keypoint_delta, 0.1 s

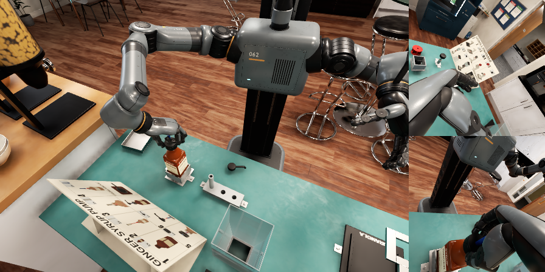R -151 552 453, 0 100 1, 94 0 34, 35, tips 17 21 123, 26 71 125, 6 72 124, -13 40 65. L 365 395 301, -83 26 -50, -56 -32 76, 96, tips 17 13 122, 29 -106 124, 6 -107 125, -18 -107 121. Base. Camera 1523, -5 76 65, 100 6 0

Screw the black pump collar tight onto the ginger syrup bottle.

R501501501512501520488501479t501512497i500494499m500493499r500500497 L499500500501500501501500501 B500500500
